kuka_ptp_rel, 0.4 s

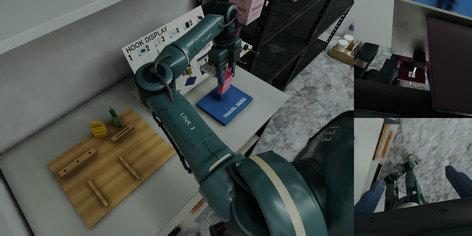R joints 149 73 -118 112 -61 111 -118, 330 -351 370, -3 2 -100, -37 -93 -1, 110. L joints 94 21 -88 76 -72 96 -95, 485 59 225, -22 -12 -97, 47 -88 0, 49. Torso joints 453. Base. Camera 3 365 756, 56 -15 -81, -28 -96 -2

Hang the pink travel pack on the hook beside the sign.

L: PTP_REL {A1 -0.23, A2 -0.19, A3 -0.12, A4 -1.01, A5 -0.25, A6 0.00, A7 -0.87}
L: GRIP(46.1)
